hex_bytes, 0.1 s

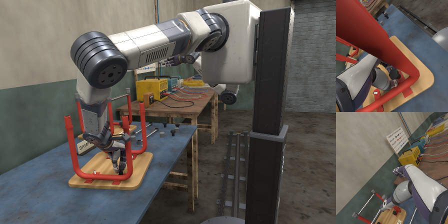R -44 11 1341, -96 25 11, 9 -11 99, 96, tips 15 -12 123, 21 106 124, 4 106 125, -13 107 122, -28 104 102. L -217 424 764, 0 100 0, -24 0 -97, 25, tips 14 -25 124, 24 -65 126, 6 -65 125, -10 -40 61, -21 -40 55. Base. Camera 1201, -1 25 97, 100 4 0

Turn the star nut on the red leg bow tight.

8008008008008008000008008008008008008008008008008008008008008008007FC8047FD8017FE81DE4D8047E57F880180F7F78008008008008008007F88027EC800800800
